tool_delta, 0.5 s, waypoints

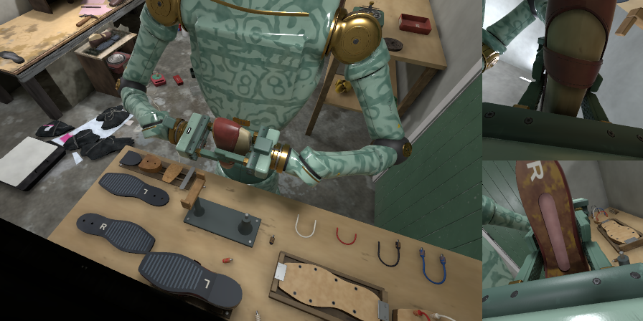R -12 462 374, 94 0 -33, -32 23 -92, 58. L -25 437 371, -94 0 33, -32 25 -91, 52. Base. Camera 1498, 3 81 58, 100 -3 0

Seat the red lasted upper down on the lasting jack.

R501501500500500500490 L499499500500500500490 B500500500
